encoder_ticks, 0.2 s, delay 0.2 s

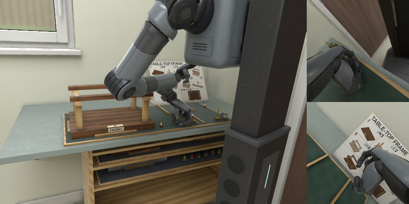R joints 71 86 -110 124 19 -41 97, 519 -262 163, 0 -1 -100, 100 -1 0, 13, tips 18 26 108, 26 67 109, 6 44 75, -13 40 66. L joints 24 29 -68 108 64 -67 -59, 286 -52 16, -1 0 -100, 60 80 0, 6, tips 16 -29 108, 25 -60 109, 6 -44 66, -13 -41 59. Torso joints 770. Base. Camera -419 670 432, 76 -58 -29, -60 -80 4
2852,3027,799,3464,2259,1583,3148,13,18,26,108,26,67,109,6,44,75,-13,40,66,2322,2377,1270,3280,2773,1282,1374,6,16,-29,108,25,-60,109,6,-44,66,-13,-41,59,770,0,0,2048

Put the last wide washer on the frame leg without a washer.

2851,3027,799,3463,2258,1583,3148,14,18,25,107,26,67,109,6,44,74,-13,40,66,2334,2380,1300,3347,2776,1231,1432,0,17,-33,106,25,-56,108,6,-45,65,-13,-41,59,770,0,0,2048
